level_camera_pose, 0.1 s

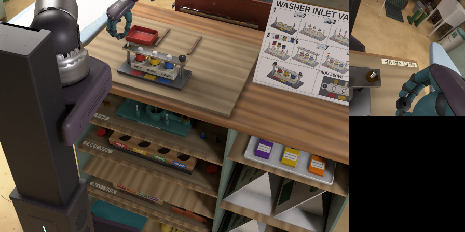R -169 866 1363, 1 100 1, -84 1 -54, 17, tips 15 30 124, 23 62 125, 6 62 125, -10 43 56, -22 42 51. Base. Camera 1856, 2 68 73, 100 -3 0
R458716591501600501416501446017t500500500i500500500m500500500r500500500l500500500 B500500500

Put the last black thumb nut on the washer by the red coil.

R460710585500600500464500407002t501512497i499495499m500495498
